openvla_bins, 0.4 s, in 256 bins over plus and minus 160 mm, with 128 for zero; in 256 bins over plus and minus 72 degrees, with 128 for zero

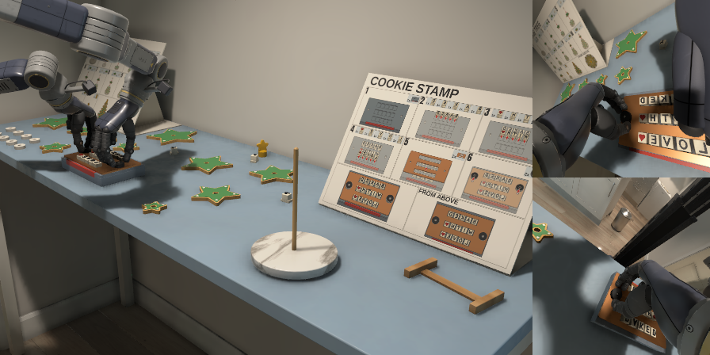R -350 -44 1346, 0 94 34, -72 23 -66, 25, tips 15 27 124, 24 67 125, 6 67 125, -10 40 66, -21 39 59. L -461 -83 1452, 0 94 35, -27 33 -90, 23, tips 15 -27 125, 23 -66 126, 6 -65 126, -10 -40 66, -21 -39 60. Base. Camera 473, 0 -94 -34

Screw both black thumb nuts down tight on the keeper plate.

128 129 129 128 128 128 50 128 127 128 128 126 128 128 126 128 128 128 128 128 128 128 128 130 129 127 127 128 11 128 125 127 128 131 128 128 129 127 128 128 128 128 128 128 128 128 128
